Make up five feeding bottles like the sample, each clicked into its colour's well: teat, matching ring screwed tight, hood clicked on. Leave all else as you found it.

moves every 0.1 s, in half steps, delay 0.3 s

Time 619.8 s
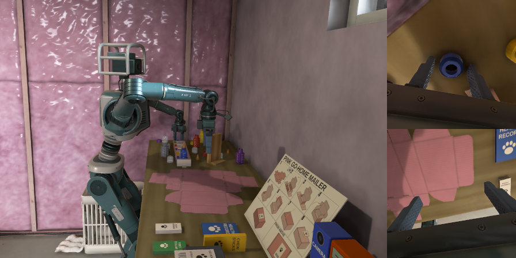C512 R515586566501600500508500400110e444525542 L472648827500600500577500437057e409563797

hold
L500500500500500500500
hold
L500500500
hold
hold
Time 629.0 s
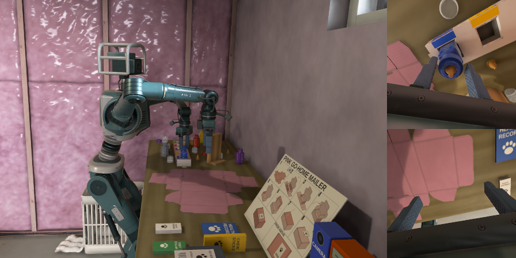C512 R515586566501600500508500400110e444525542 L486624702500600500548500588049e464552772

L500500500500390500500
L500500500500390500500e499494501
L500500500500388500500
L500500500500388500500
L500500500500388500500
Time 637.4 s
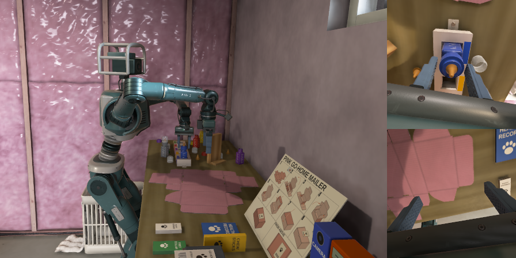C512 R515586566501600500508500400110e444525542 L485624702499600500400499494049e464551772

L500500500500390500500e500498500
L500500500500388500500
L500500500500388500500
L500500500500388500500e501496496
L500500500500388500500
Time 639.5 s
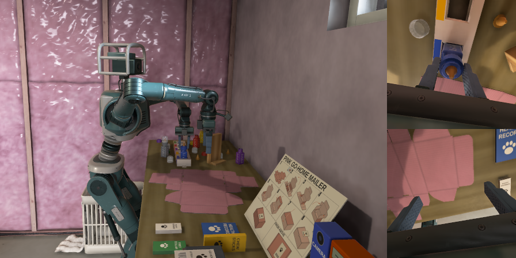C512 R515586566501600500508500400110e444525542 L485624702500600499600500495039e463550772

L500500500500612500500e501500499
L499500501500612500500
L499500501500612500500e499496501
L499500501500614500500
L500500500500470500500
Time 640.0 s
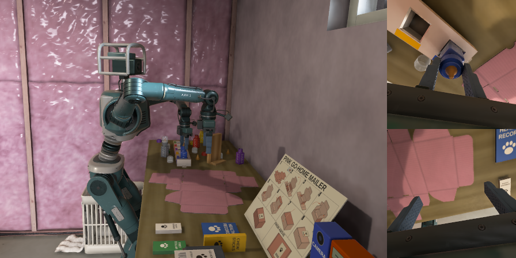C512 R515585566501600500508500400110e444525542 L486625702499600499544500410039e464551772

L499500501
hold
hold
hold
L499500501500512500500
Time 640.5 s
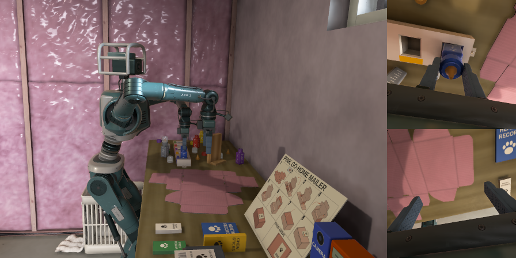C512 R515586566501600500508500400110e444525542 L486625701499600499513499401038e464551772

L499500501500528500500
L499500501500542500500
L499500501500550500500
L499500501500536500500
L499500501500518500500
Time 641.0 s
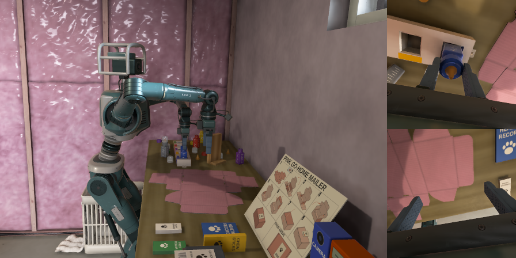C512 R515586566501600500508500400110e444525542 L486625701499600499509499400038e464552772

hold
hold
L500500500500500500500
hold
hold
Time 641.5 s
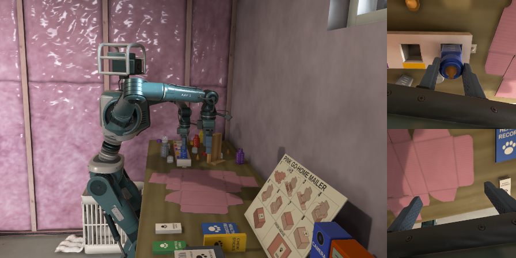C512 R515586566501600500508500400110e444525542 L486625701499600499490499401038e464552772

hold
L500500500500500500519
hold
hold
hold
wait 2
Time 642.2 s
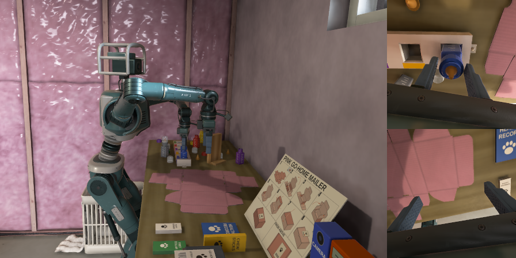C512 R515586566501600500508500400110e444525542 L486625701499600499490499401052e464552772

L496480502500506500500
L488460505500502500497
L460456512500476500500
L433468520500454500500
L422504524500446500500
L426542522500446500500
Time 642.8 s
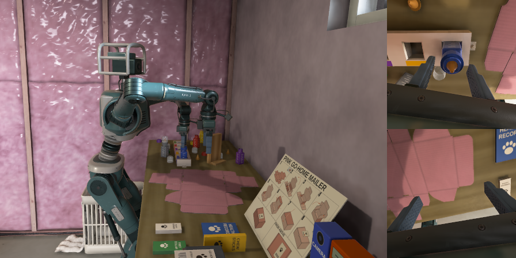C512 R515586566501600500508500400110e444525542 L485620702499600499488499401057e463550773

L446570516499460501500e485530516
L468580509500478500500
L485568505500490500500
L494548503
L500524500
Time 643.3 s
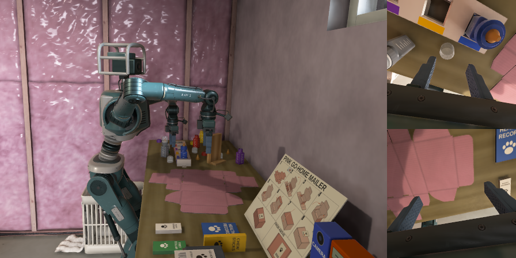C512 R515585566501600500508500400110e444525542 L467625707500600499532499405054e454553780

L500508500
hold
hold
L501514501501500501500
L502530504
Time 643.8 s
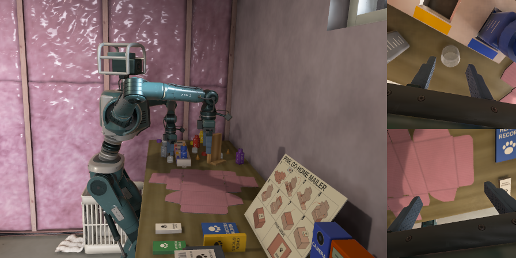C512 R515586566501600500508500400110e444525542 L464636708500600499536499407054e455559780

L502538504
L501538501
L500532500
L500520500
L500510500
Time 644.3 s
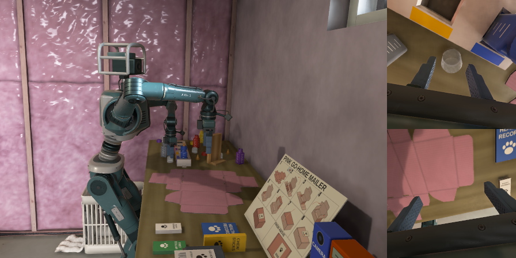C512 R515586566501600500508500400110e444525542 L465642709499600499536500407054e456562780

hold
hold
L500498500501500499477
hold
hold
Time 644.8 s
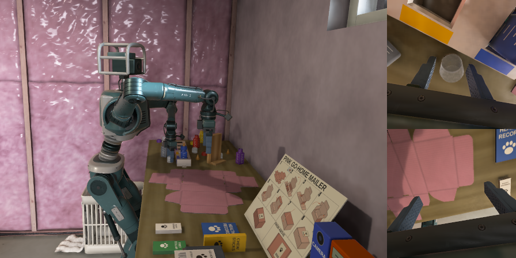C512 R515586566501600500508500400110e444525542 L465647709499600499536500407054e457565779

hold
hold
hold
L500500500499500501494
Le501494499
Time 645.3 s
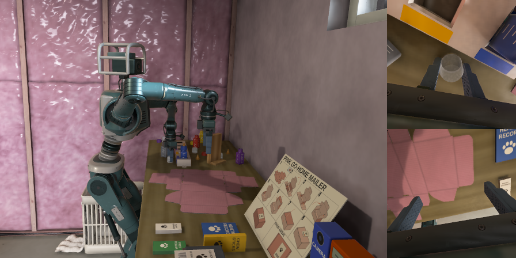C512 R515586566501600500508500400110e444525542 L465646709500600500536500407036e457565779

hold
hold
hold
hold
hold
R500500500 L500476500
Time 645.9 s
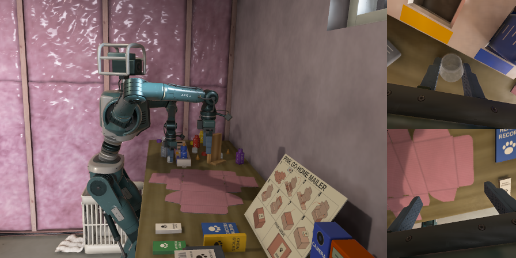C512 R515586566501600500508500400110e444525542 L465646709499600499536500407036e457564779

L500448500
L499420499
L501400499e485444508
L508390497e486438504
L519392493499502504500e489446501
L543412485495502512500e506460484
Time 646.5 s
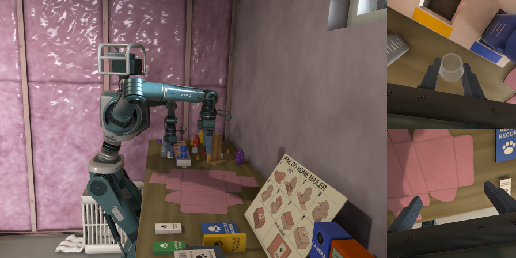C512 R515585566501600500508500400110e444525542 L465636709500600499536499407036e455559781

L568438478494500516500
L585476474494500519500
L585508474492500517500
L556532483495500512500
L524542495
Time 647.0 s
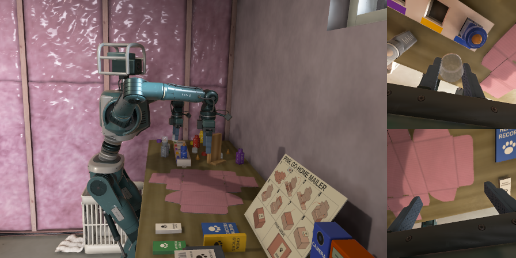C512 R515586566501600500508500400110e444525542 L474610706492600497536500407036e455546778

L506530500
hold
hold
hold
L500504503
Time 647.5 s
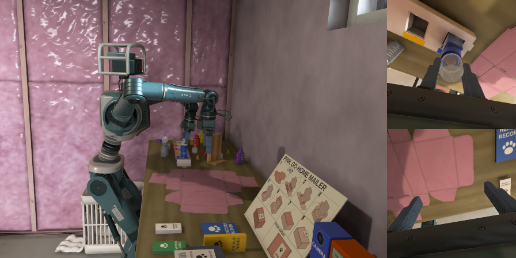C512 R515585566501600500508500400110e444525542 L487617702483598494536500407036e463550772

L500506503500502500500
L499506501
L499506499
L494504497
L491502498500500497500
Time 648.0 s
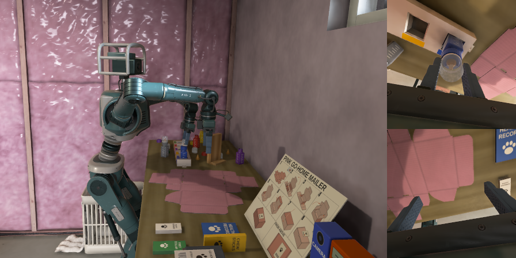C512 R515585566501600500508500400110e444525542 L487618702483598494535500406036e463551772

L494502497505500486500
L494504497510500477500
L497508500509500478500
L501514501505500488500e501494499
L500518503e503498497
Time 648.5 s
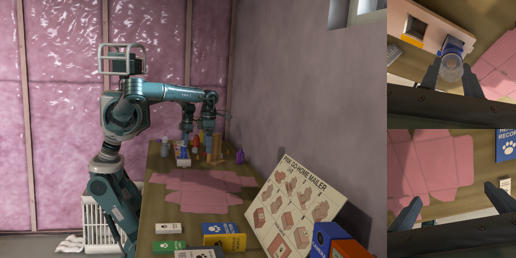C512 R515586566501600500508500400110e444525542 L486619702491600496535500406036e463551773

L499522504
hold
L499524504501500501500
hold
hold
L500512503
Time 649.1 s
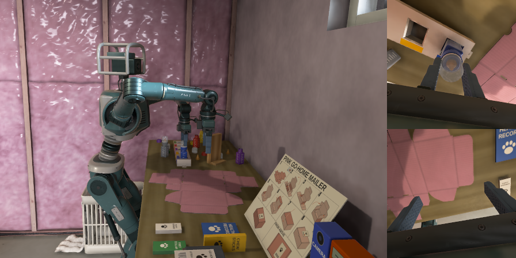C512 R515585566501600500508500400110e444525542 L486619702500600500535500406036e463548772

L499504501500500500518
L499502501
L500498500
hold
hold
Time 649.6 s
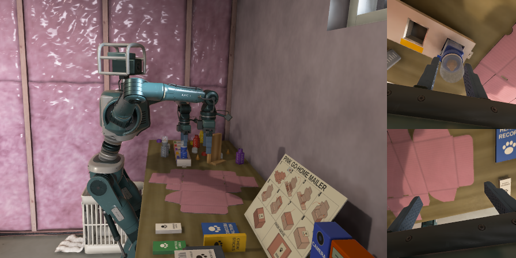C512 R515586566501600500507500400110e444525542 L485620702500600500534500406047e463549772

hold
L501472499
L504446504500498500500
L521438530503486497503
L540448557503474494500
L555478579503466494500
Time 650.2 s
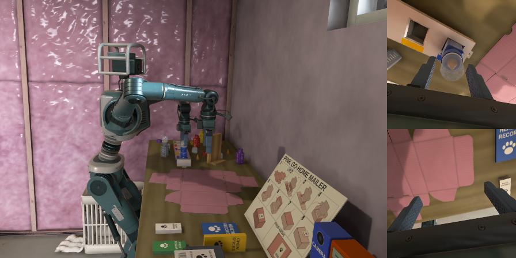C512 R515585566501600500508500400110e444525542 L486617702500600500535500406054e463547772

L566508594504460493500
L569520600507458493500e473512524
L569522600507458493500e481508515
L569522597507458493500
L567522599508458494500
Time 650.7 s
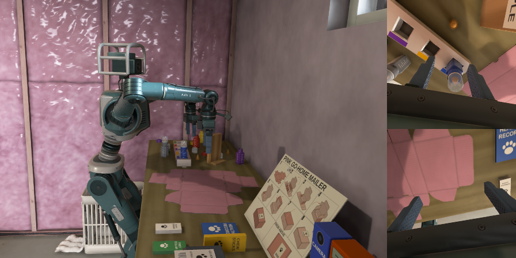C512 R515585566501600500508500400110e444525542 L498608718505600503557500418057e454546779

L569522600508458494500
L569520600508458494500
L567520599510458495500
L566520597511458497500
L566520594511460497500
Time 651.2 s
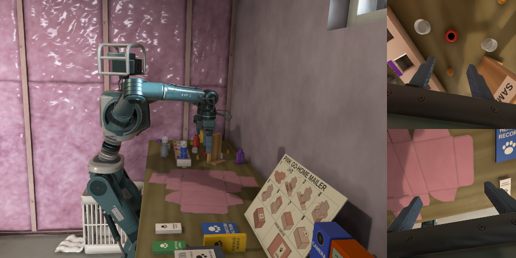C512 R515585566501600500508500400110e444525542 L517614746507599512585500448057e452549782

L563520589510462495500
L549516571508470497500
L536510549507480498500
L521504524504490498500
L507502504501496499500
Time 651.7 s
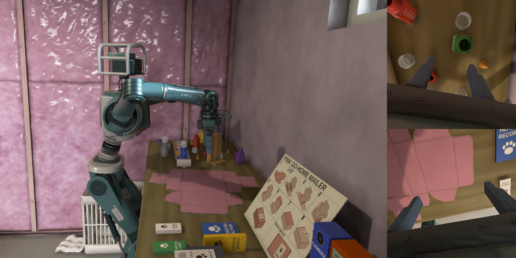C512 R515585566501600500508500400110e444525542 L535619773503597523599500484057e460553775

hold
L501500499
hold
L500502500500502500500
L501516499500506500500
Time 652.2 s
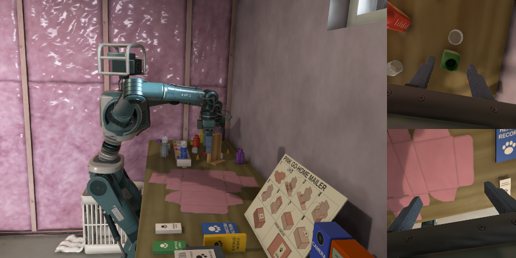C512 R515585566501600500508500400110e444525542 L540621779501597526600500495057e465556771

L503532500500508500500e503506497
L503540500
L501544499
L499548499
L500546500
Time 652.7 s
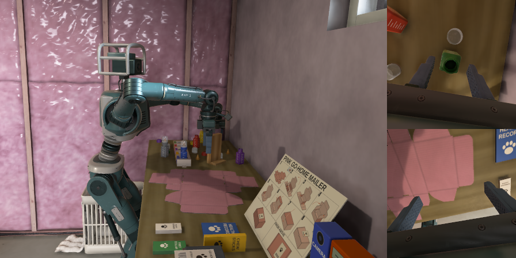C512 R515586566501600500508500400110e444525542 L540626779502597526600500491057e465556771

L500534500
L500520500
L500510500
hold
hold
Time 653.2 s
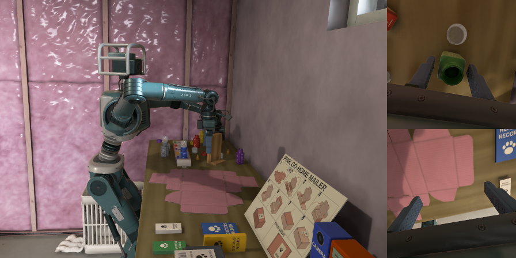C512 R515585566501600500508500400110e444525542 L540637779502597526600500491057e467562769

L500500500500500500473
hold
hold
hold
hold
hold
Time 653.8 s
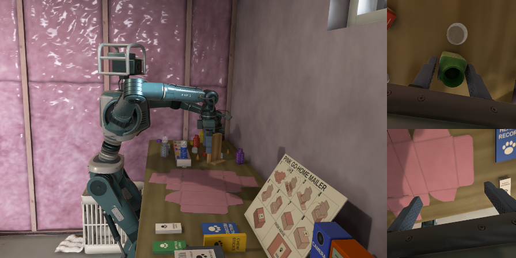C512 R515585566501600500508500400110e444525542 L540638779503597526600500491047e467562769

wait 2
L493474499
L480448498
L446442497500496500500
L411454495500494500500
L389472491499494501500
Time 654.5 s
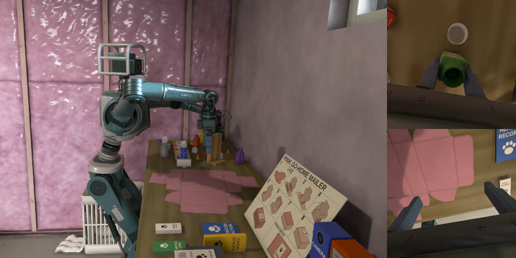C512 R515586566501600500508500400110e444525542 L540636779502597526600500491039e466561770

L380486489499492501500
L379492493499490501500
L378494501499490501500e400502545
L379492515499490501500
L383490529499490501500
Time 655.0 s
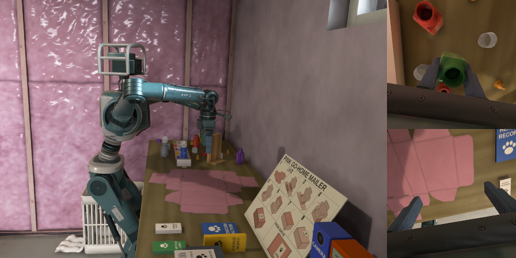C512 R515586566501600500508500400110e444525542 L516625777502597526600499495039e445554787

L395492551499488501500
L414494565499486501500
L439504555500488503500
L461516537500492503500
L483514519
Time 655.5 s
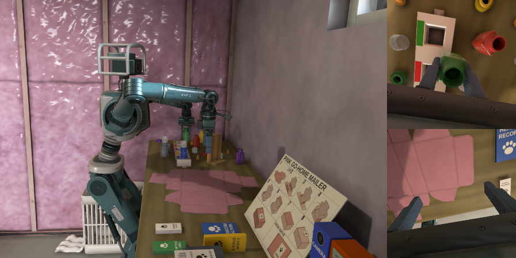C512 R515585566501600500508500400110e444525542 L484622784500597525600499505039e414559797

L495506506
hold
hold
L503508500
L504516501503502500500
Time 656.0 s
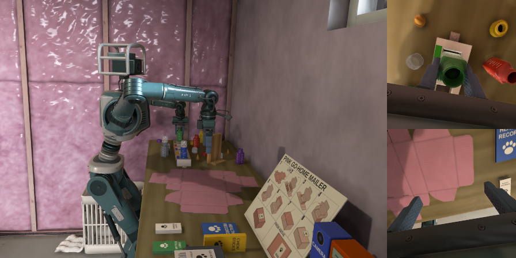C512 R515586566501600500507500400110e444525542 L475624793497597525599500511039e403563797

L504518501
L501520501
L500526500
L500532500
L500530500
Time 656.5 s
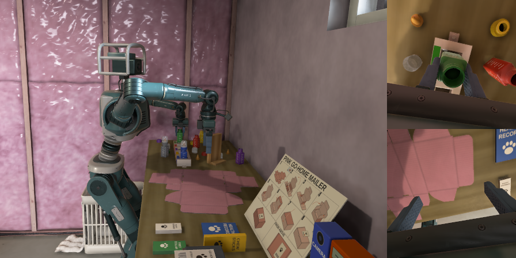C512 R515586566501600500508500400110e444525542 L476627793497597526599500511039e404563797

L500528500
L497524500
L497520500
L496528502
L494534503497500503500
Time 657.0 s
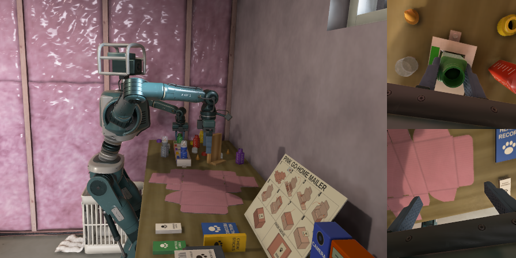C512 R515585566501600500508500400110e444525542 L475635793497597526599500511039e406563797

L494536503
hold
hold
L499518501499500501500
L500504500500500500518
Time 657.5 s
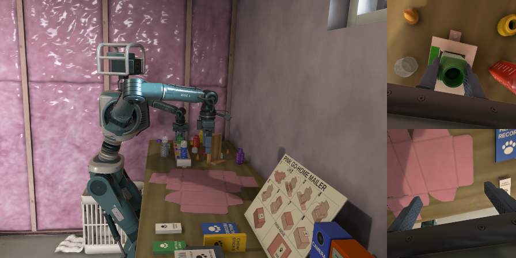C512 R515586565501600500508500400110e444525542 L475635793498596526599499511039e407563797

L501502501
L501500501
hold
hold
L500500500
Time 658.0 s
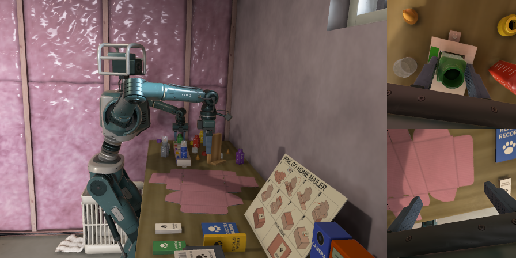C512 R515586566501600500507500400110e444526542 L476635793498596526599500511053e406563797

hold
hold
L500476500
L500446500500500500480
L499418499
L490410505497500500500
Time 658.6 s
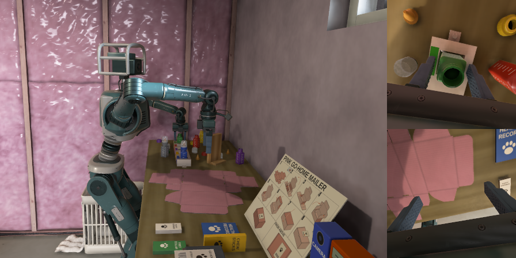C512 R515585566501600500508500400110e444525542 L476634793498596526599500511057e406563797

L460444520487500499500
L428492540477500498500e411544485
L413524551474500498500
L415542547474500498500
L427558539480500498500
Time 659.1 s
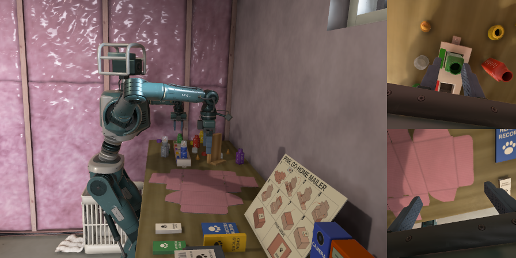C512 R515586566501600500508500400110e444525542 L470617797498598520599499511037e399564796

L446568530486500498500
L471564517492500500500e480512490
L492550506497500500500
L500528500
hold
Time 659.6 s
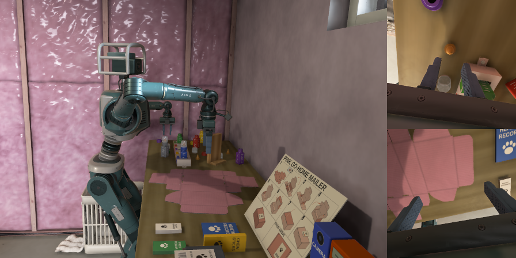C512 R515585566501600500508500400110e444525542 L451631808500600501599500511037e378574790

L500500500
hold
L500502500
L500516500
L500530500
L501536501
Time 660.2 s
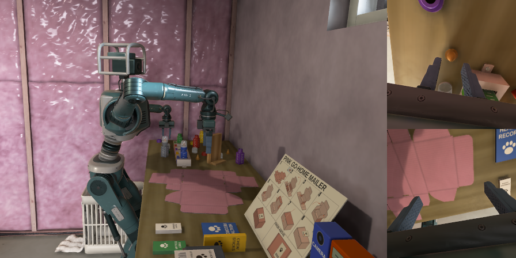C512 R515585566501600500508500400110e444525542 L450636808500600500599500510037e377575790

L501536501
L500528500e504504501
L500520500e503506500
hold
L500502500
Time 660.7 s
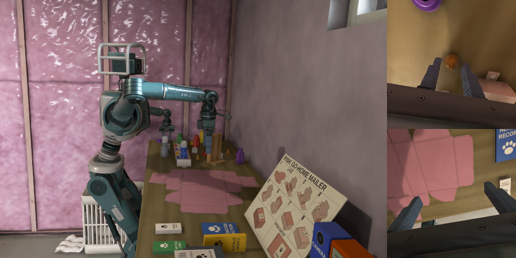C512 R515585566501600500508500400110e444525542 L450644808500600500599500510037e379574790

hold
L500500500500500500477
hold
hold
hold
hold
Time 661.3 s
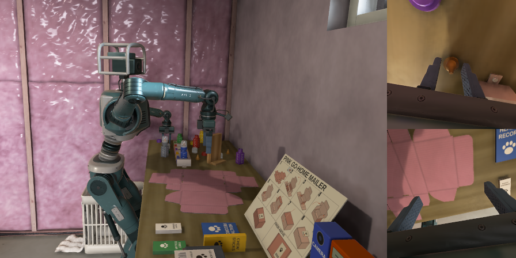C512 R515585566501600500508500400110e444525542 L450646808500600500599500510034e379575790

hold
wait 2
L500474500
L501444499
L508416494e499504499
L522400488
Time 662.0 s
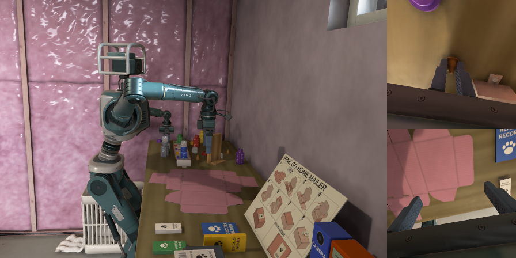C512 R515586566501600500508500400110e444525542 L450645808500600500599500510016e379575790

L547408472
L571426457
L588444447
L589462446
L566488460
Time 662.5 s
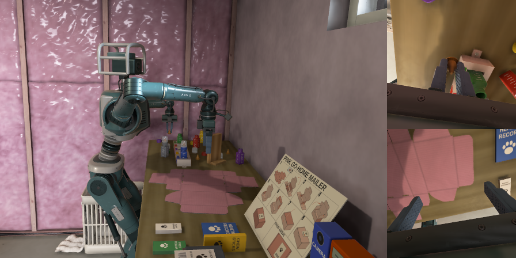C512 R515585566501600500508500400110e444525542 L458622803500600501599500511016e381573792

L538508475
L517510491
hold
L500502500
hold
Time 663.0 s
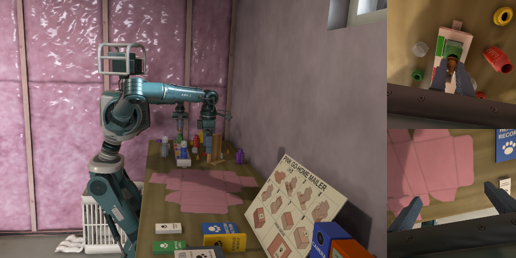C512 R515586566501600500508500400110e444525542 L475617792500600500599500510016e400564797

hold
L499510501500502500500
L499518501
L500518500500502500500
L500514500
L500510500
